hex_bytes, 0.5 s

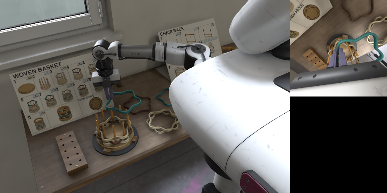R -186 633 870, 0 100 0, 99 0 14, 5. Base. Camera 813, -3 59 81, 100 5 0

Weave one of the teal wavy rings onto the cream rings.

61559B8947FB804813FFF800800800
